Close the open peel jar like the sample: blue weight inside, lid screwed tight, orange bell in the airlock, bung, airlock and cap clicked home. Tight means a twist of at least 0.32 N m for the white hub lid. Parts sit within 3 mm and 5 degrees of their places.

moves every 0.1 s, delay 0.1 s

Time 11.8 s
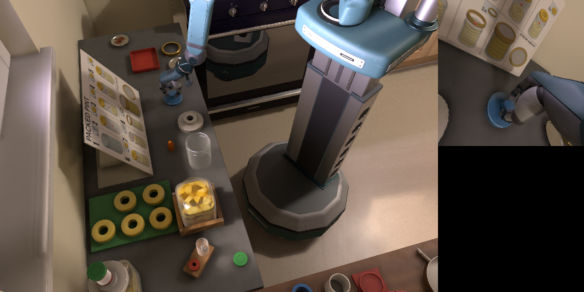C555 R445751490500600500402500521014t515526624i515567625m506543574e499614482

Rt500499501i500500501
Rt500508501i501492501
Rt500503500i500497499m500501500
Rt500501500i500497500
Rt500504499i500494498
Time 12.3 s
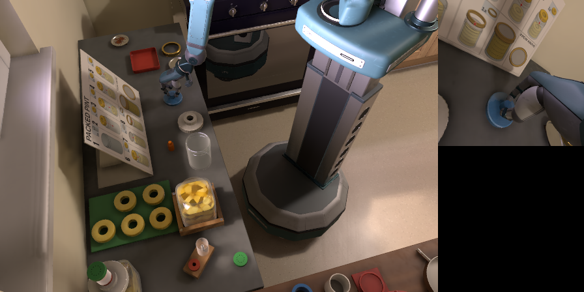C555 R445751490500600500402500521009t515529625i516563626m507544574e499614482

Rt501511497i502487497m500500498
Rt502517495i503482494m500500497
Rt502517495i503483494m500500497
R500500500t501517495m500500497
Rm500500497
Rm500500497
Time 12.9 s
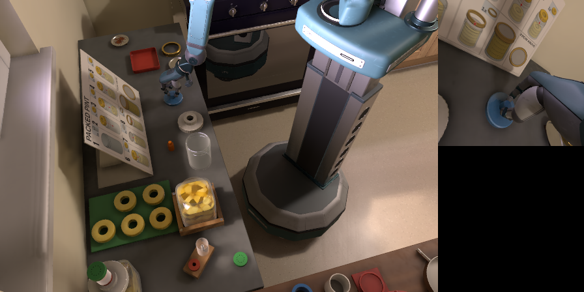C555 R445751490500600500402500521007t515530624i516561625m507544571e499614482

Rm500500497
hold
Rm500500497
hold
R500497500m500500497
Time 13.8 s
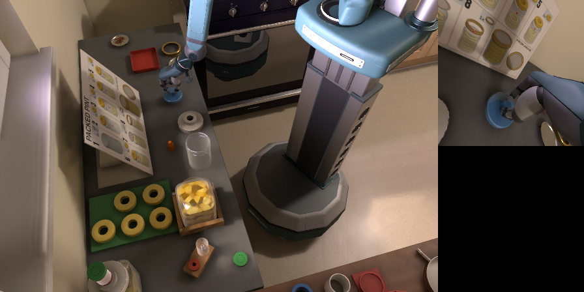C555 R446744489500600500402500521007t515530624i516561625m507544564e499608482

R508456469500494500500
R509457466500493499500
R509459463500493499500
R510461461500492500500
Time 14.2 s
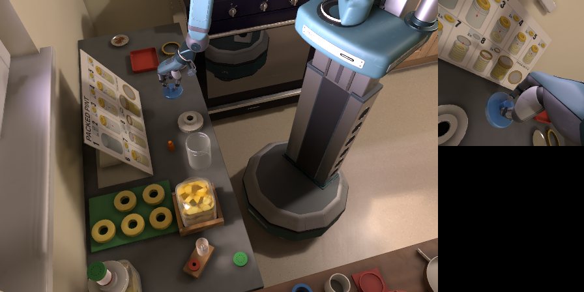C555 R449725476500600500401500511008t515530624i516561625m507545562e502590475

R511462458500491500500
R511465456500491499500
R512469454499490499500
R512476451500489499500
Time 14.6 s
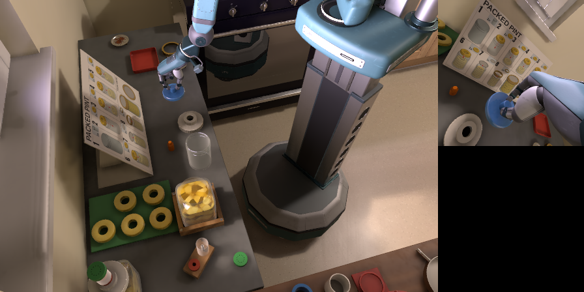C555 R454710459500600500400500499008t515530624i516561625m507545562e508575464

R513485447500488499500
R514493444499488500500
R514497443499488500500
R514499443500487500500
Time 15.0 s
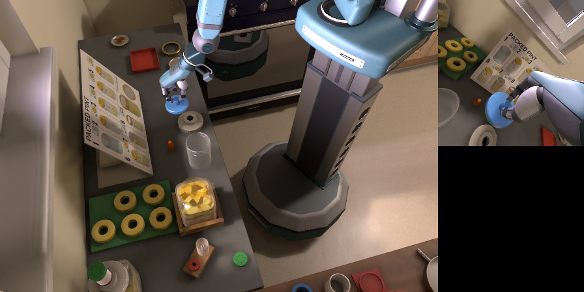C555 R460705437500600500402500481008t515530624i516561625m507545562e513568453

R515499444500487500500
R515499444499488500500
R515499443499488500500
R515499443500487500500
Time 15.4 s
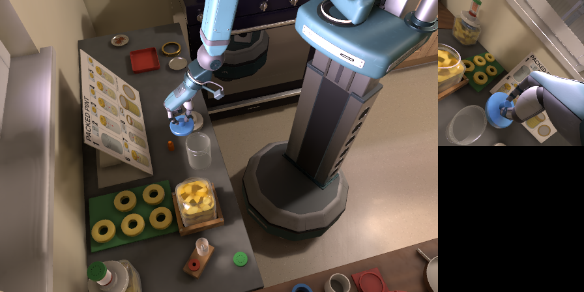C555 R466704415500600500407500464008t515530624i516561625m507545562e516568440

R515498444500488500500
R516496444500488499500
R516495444500489500500
R516494444499489500500
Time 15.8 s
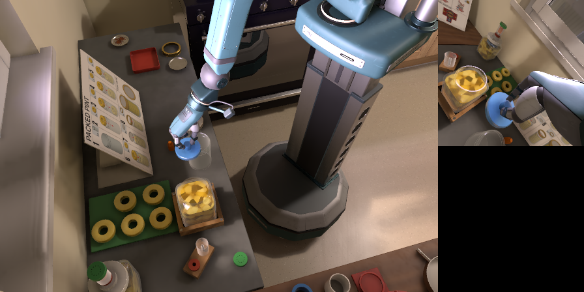C555 R472703392500600501415501447008t515530624i516561625m507545562e521569428

R515494446499489500500
R514496451500491500500
R511503464500493500500
R507508479
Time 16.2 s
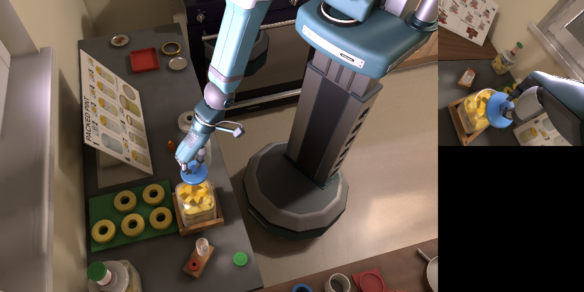C555 R478702371500600501424501435008t515530624i516561625m507545562e527570418

R503506491499499500500
R501501497
hold
hold
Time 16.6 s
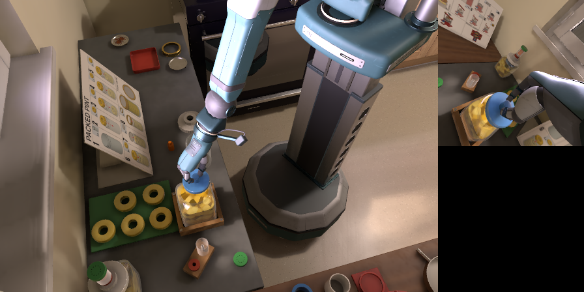C555 R479704367500600500425500434008t515530624i516561625m507545562e527573415

hold
hold
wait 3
R496508498
R493516496t503517495i502484495
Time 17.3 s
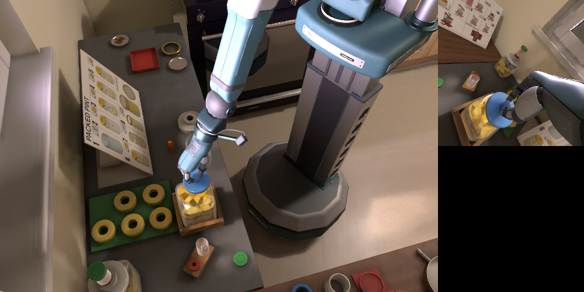C555 R479704367500600500425500434008t515530624i516561625m507545562e527573415

R493522497
R496524498
R499524500
R500522500
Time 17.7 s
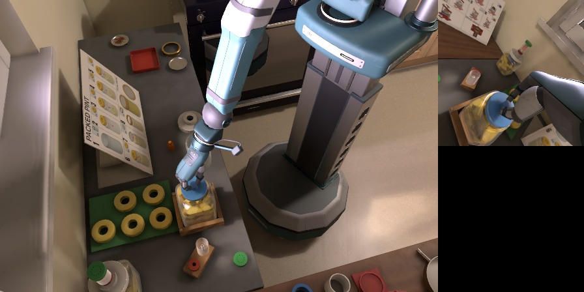C555 R476714366500600500425500434008t516531624i515561626m507545562e524581413

R500521500
R499519500
R500514500
R500509501
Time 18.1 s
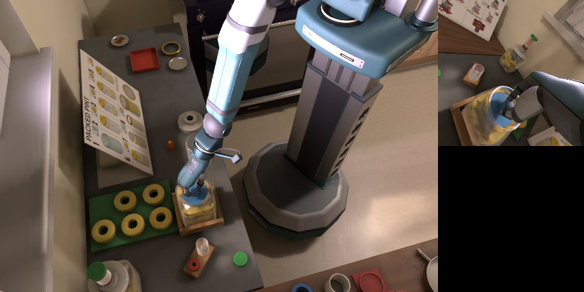C555 R476723366500600500425500434008t516531624i515561626m507545562e522589411

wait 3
R500501500t500512496i502487496
Rt500504499i501496499
Rt500499500i500501500
Rt500497500i499503500
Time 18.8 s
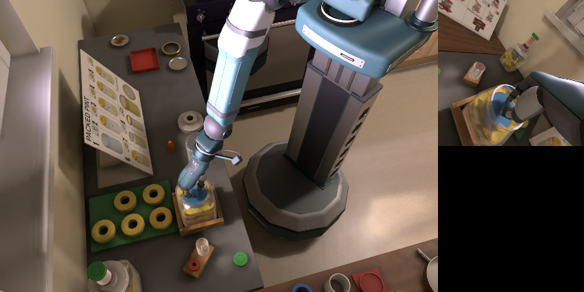C555 R476725366500600500425500434009t516530624i515562626m507545562e521591410

Rt500495500i499505500
hold
Rt500499500i500504500m500500502
Ri500501500m500497504
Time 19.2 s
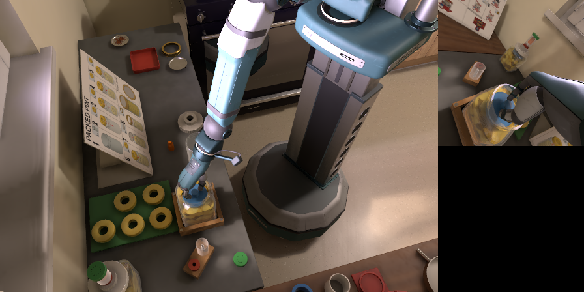C555 R476725366500600500425500434016t516525625i515567626m507545563e521591410

Rt499501500m500499505
Rt499501500i500499499m499499508
hold
hold
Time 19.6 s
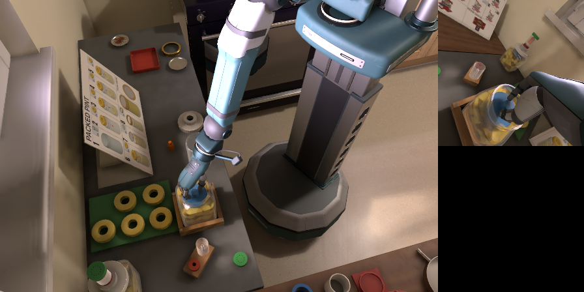C555 R476725366500600500425500434014t515526625i515567626m506543569e521591410

Rm500500502
R500498500m500500502
R500489501m500500502
R500478503
R499469512500502500500m500501501
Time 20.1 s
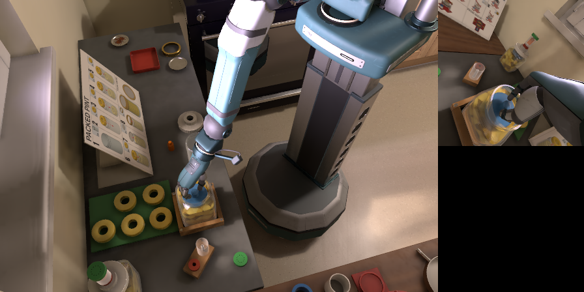C555 R476723366500600500425500434014t515527625i515567625m506543573e521589410

R497465524500504500500t500494500i500506500
R495472538500507500500t500482500i500518500
R494482549500509499500t500480500i500519500m500500501
R494490555501510499500
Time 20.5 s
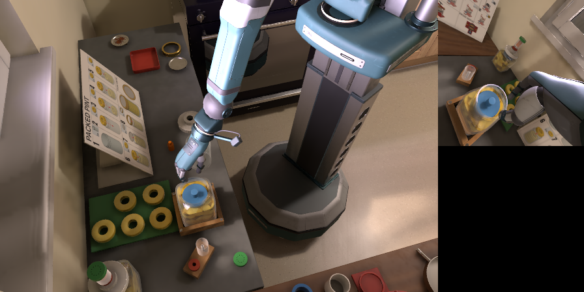C555 R475710375499600500421499438023t515521625i515574625m506544574e523577417

R493494556501511500500
R493498557500511500500
R492499558500512500500
R492500558501512500500
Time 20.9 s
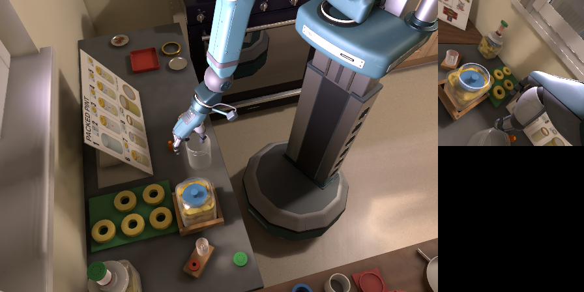C555 R472707401500600500411500454044t515506625i515587625m506543574e518570432

R492500559501513500500
R493502559501513500500
R493505558501513500500
R493512556501513500500
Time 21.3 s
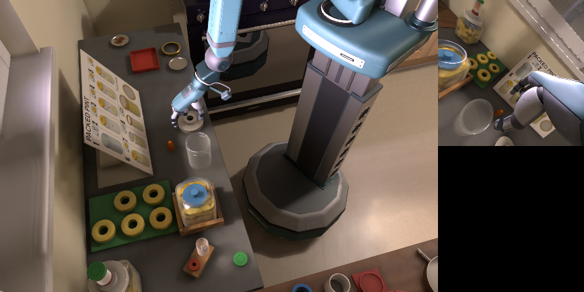C555 R470707422500600500405500469045t515506625i515587625m506543574e515569441

R493520554500513500500
R493527551500512500500
R494533548501511500500
R495537542501509500500
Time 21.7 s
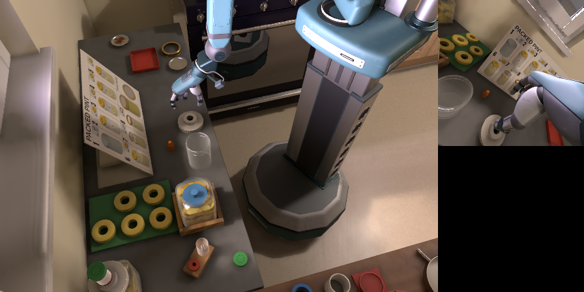C555 R467715444500600499401500487045t515506625i515587625m506543574e508575454

R496539534501508500500
R498535522500505501500
R500527511
R500515504
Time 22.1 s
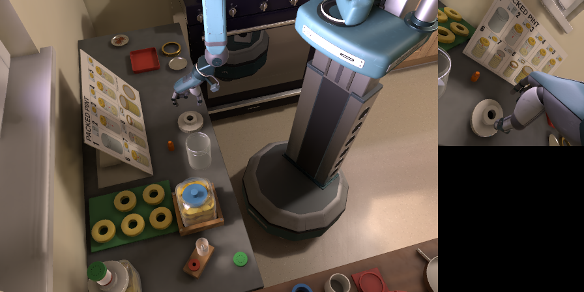C555 R465731458501600500400501498045t515506625i515587625m506543574e501590462

R500505501500500500500
hold
hold
hold
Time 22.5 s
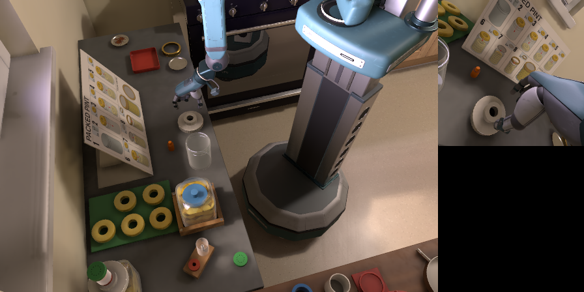C555 R465734458500600500400500499045t515506625i515587625m506543574e500594463

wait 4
R500510500
R500521500
R500528500
R500529500t500504500i500495500
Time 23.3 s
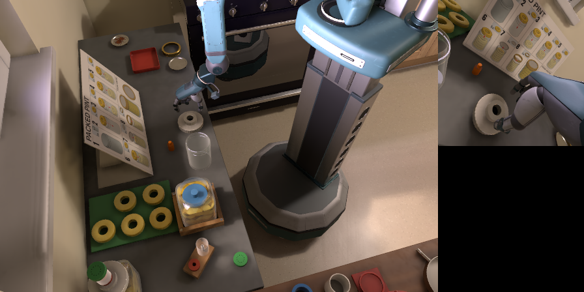C555 R465740458500600500400500499045t515506625i515587625m506543574e499598463

R500526500
R501521500t500504500
R501512500t500501500i500498500
R500504500t500506500i500493500m500500498
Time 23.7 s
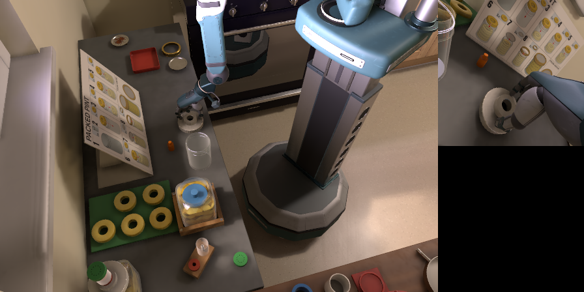C555 R465750458501600500400501499039t515509625i515582625m506543574e497609463

Rt500502500i500497500m500500499
Rt501509500i501492500m500500498
Rt500504500i500495500m500500501
Rt500509500
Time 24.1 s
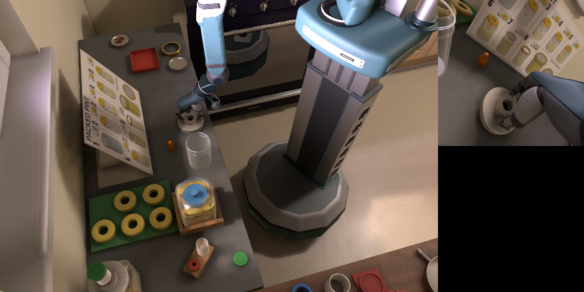C555 R465751458500600500400500499031t515514625i515577625m506544573e497610463

Rt500502500
Rt500509499i501490499m500500498
Rt501514497i502483497m500500497
Rt501516497m500500497
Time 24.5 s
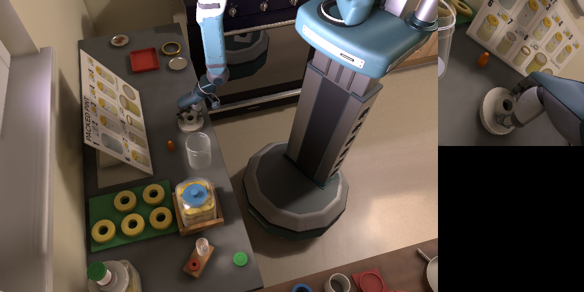C555 R465751458500600500400500499029t515516625i515576626m506543573e497610463

Rt501519497i502481496m500500497
Rm500500497
Rm500500497
Rm500500497
hold
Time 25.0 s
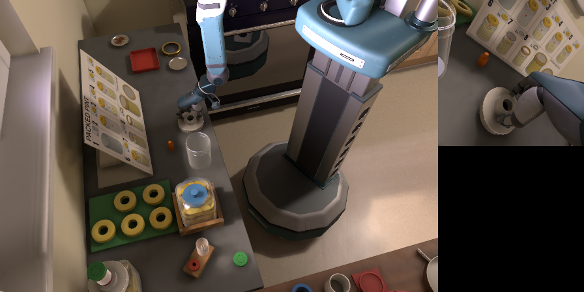C555 R465751458500600500400500499028t515516625i515575625m506544568e497610463

Rm500500497
hold
R500498500m500500497
R500489500
R500477498500499500500
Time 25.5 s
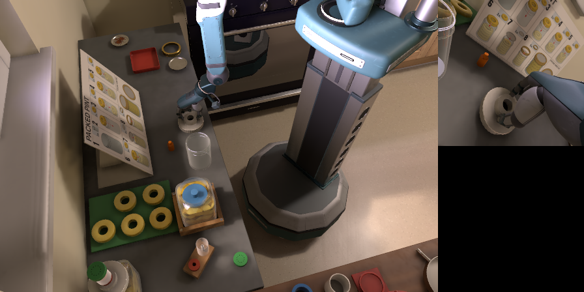C555 R465750458500600500400500499028t515516625i515575625m506544564e497610463

R501464490500497500500m500501499
R502455481500495500500
R503452474500494500500
R504452469500493500500
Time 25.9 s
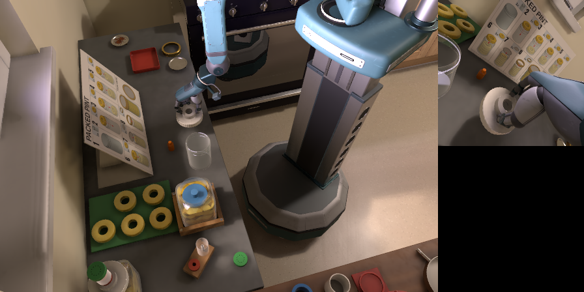C555 R466734453500600500400500494029t515516625i515575625m506544563e499596460

R504453466500492499500
R504455464500491499500
R504458460500490500500
R505463456500490500500
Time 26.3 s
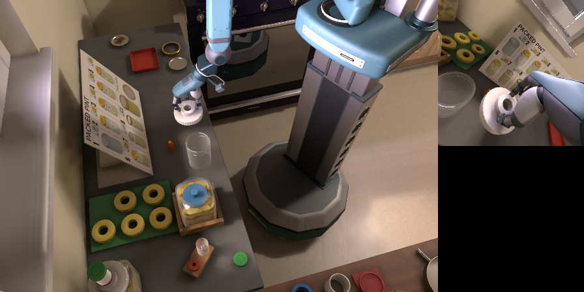C555 R468714439500600500402500481029t515516625i515575625m506545563e508577452

R506474450500489499500
R506486444500487499500
R506494441500487500500
R506498440499487500500
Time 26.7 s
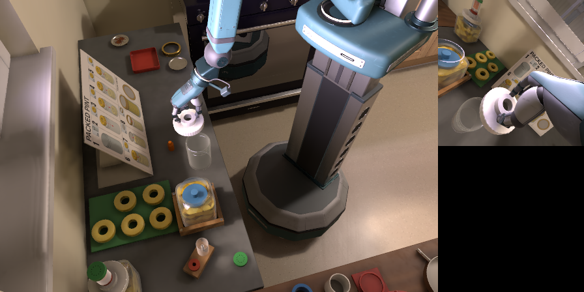C555 R470705415500600501407500462029t515516625i515575625m506545563e518567438

R508500440499488500500
R508501440499488500500
R508502440500488500500
R508503441500489500500
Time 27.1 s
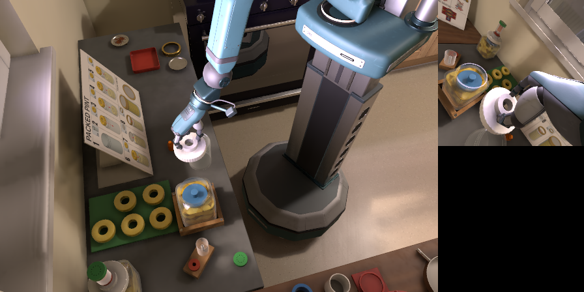C555 R473705394500600501415500448029t515516625i515575625m506545563e521569429

R507504442499490500500
R507506445499491500500
R506510459500493500500
R504513475500496500500
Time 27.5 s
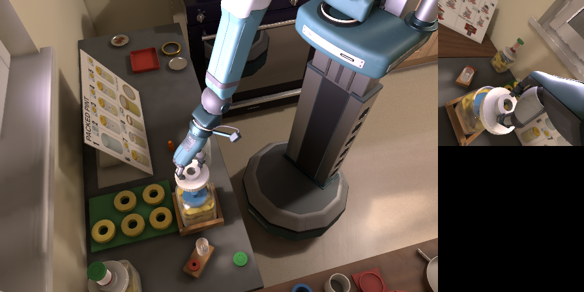C555 R475707371500600501423501436029t515516625i515575625m506545563e524574417

R503509489499498500500
R501503496
hold
hold
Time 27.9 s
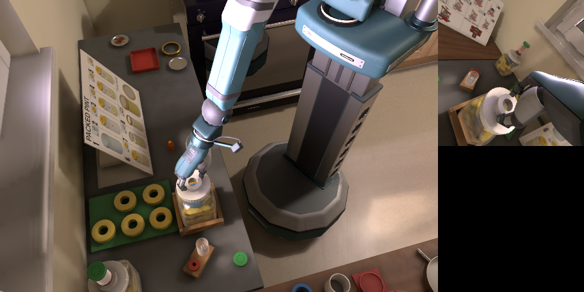C555 R476710366500600500425500434029t515516625i515575625m506545563e525579414

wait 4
R500500500500500500500
hold
hold
R500505499
R500509499
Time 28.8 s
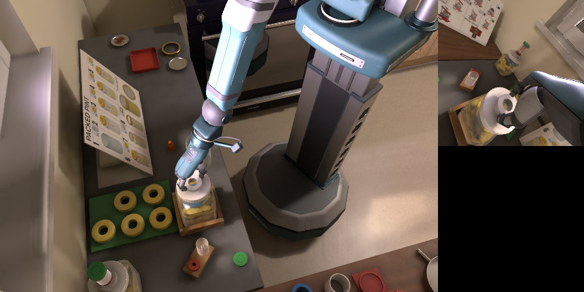C555 R476710366500600500425500434029t515516625i515575625m506545563e525579414

R500510499
R500509499
R500508500
R500506500
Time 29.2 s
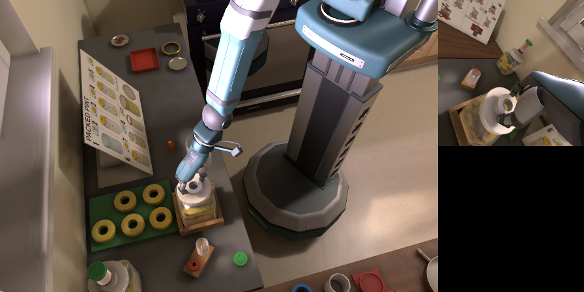C555 R476715366500600500425500434029t515516625i515575625m506545563e524582412

R500504500
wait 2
Rt500505499i500495499m500500501
Rt500496500i500504500m500500502
Rt498495500i503505500m500500503
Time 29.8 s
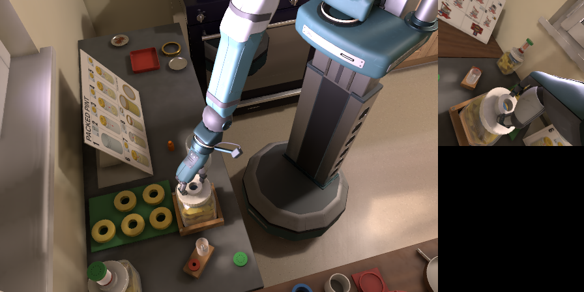C555 R476716366500600500425500434030t515516624i515575625m506545563e523583412

Rt491498500i510502500m500500503
Rt483503500i517497500
Rt480508500i520492500m500500502
Rt485510499i513491500
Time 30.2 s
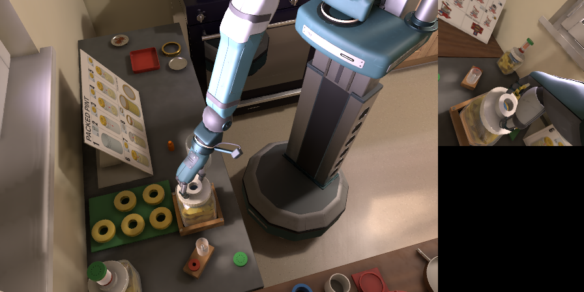C555 R476716366500600500425500434032t503514625i528577625m506545566e523584412

Rt495511500i504490500m500500502
Rt504513501i496488499
Rt508513501i493488498
Rt510509501i494491498
